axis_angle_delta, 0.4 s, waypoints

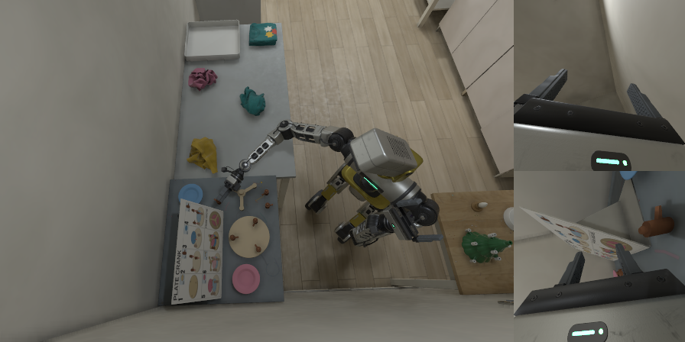R 616 -437 976, 97 20 -14, -13 -10 -99, 58. L 222 179 1440, -19 31 93, 19 94 -28, 110. Base. Camera 691 -27 2233, -23 -30 -93, -75 66 -3

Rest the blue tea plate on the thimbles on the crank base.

right position: 0.9 -3.0 -0.7; rotation: 0.07 0.16 -0.98 22.3; gripper: 6.5
